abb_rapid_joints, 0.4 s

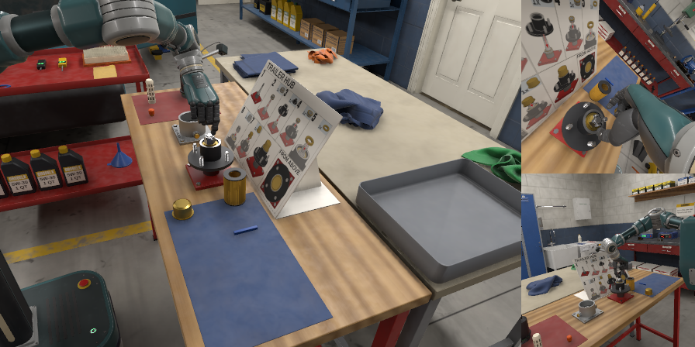R joints 106 27 -122 92 -95 97 -32, 556 -171 161, -1 0 -100, 5 -100 0, 27, tips 15 18 124, 15 76 126, 7 43 74, -10 40 66, -21 39 59. Torso joints 711. Base. Camera 237 -1024 633, 41 71 -57, 88 -47 4
MoveAbsJ [106.0,27.0,-121.9,92.0,-95.5,97.1,-31.7], vmax, fine, tool0;
g_MoveTo 27.1;
Set_thumb [15.1,17.5,124.2];
Set_index [15.0,76.0,125.5];
Set_middle [6.5,43.2,73.8];
Set_ring [-9.9,40.2,65.8];
Set_little [-21.3,38.7,59.5];
Set_torso [711.3];
Set_base [0.0,0.0,0.0];

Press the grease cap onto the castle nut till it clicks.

MoveAbsJ [106.3,27.4,-122.1,93.3,-96.7,96.3,-33.0], vmax, fine, tool0;
Set_thumb [15.2,17.6,124.2];
Set_index [14.9,75.9,125.5];
Set_middle [6.6,43.2,74.0];
Set_little [-20.6,38.8,58.9];
